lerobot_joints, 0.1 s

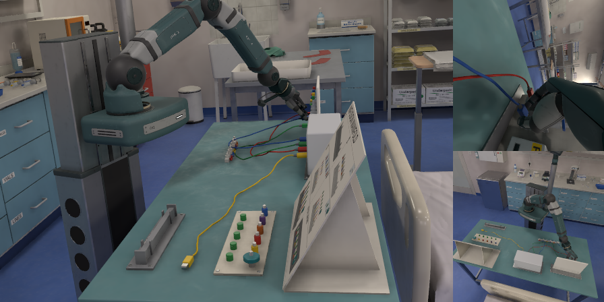R joints -67 54 89 -13 -48, 342 639 66, 55 16 -82, -24 97 3, 11, tips 14 29 124, 16 65 125, 6 45 63. Torso joints 699. Base. Camera 1103 -1204 554, -50 82 -29, 87 50 -8
{"j1.pos": -67.5, "j2.pos": 53.9, "j3.pos": 89.0, "j4.pos": -13.3, "j5.pos": -48.2, "grip.pos": 11, "thumb_x.pos": 13.9, "thumb_y.pos": 29.3, "thumb_z.pos": 124.3, "index_x.pos": 15.7, "index_y.pos": 64.5, "index_z.pos": 125.1, "middle_x.pos": 6.4, "middle_y.pos": 45.2, "middle_z.pos": 62.9, "t1.pos": 699.4, "forward.pos": 0.0, "left.pos": 0.0, "turn_left.pos": 0.0}

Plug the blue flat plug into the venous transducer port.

{"j1.pos": -67.9, "j2.pos": 53.6, "j3.pos": 89.8, "j4.pos": -13.7, "j5.pos": -48.3, "grip.pos": 12, "thumb_x.pos": 14.4, "thumb_y.pos": 27.7, "thumb_z.pos": 124.3, "index_x.pos": 15.7, "index_y.pos": 63.4, "index_z.pos": 125.1, "middle_x.pos": 6.4, "middle_y.pos": 43.8, "middle_z.pos": 68.5, "t1.pos": 699.4, "forward.pos": 0.1, "left.pos": 0.0, "turn_left.pos": 0.0}
